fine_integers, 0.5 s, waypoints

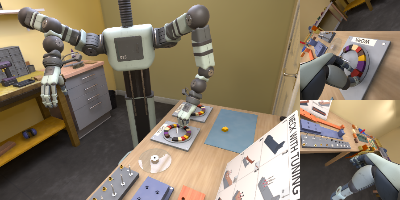R 519 -234 272, 0 0 -100, 100 0 0, 81, tips 13 -10 103, 18 89 104, 3 90 105, -11 90 102. L 405 240 26, -7 4 -100, -65 75 7, 7, tips 14 -25 104, 13 -50 105, 6 -38 53, -9 -36 47. Base. Camera 1124 116 526, -90 -3 -43, 1 100 -9
51851,-23350,27191,22220,22182,30,8060,1254,-1035,10329,1775,8898,10428,331,8962,10528,-1054,8989,10218,40461,23989,2601,10792,-28959,-949,696,1360,-2457,10442,1305,-5038,10532,559,-3788,5304,-851,-3575,4653,0,0,0

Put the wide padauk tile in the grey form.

51832,-23235,27213,22210,22173,11,8060,1251,-1032,10330,1776,8897,10428,329,8961,10529,-1056,8988,10219,40328,24228,2261,10925,-29320,444,0,1470,-3873,10021,1514,-3843,10129,556,-3792,5298,-849,-3578,4645,1,-2,-3
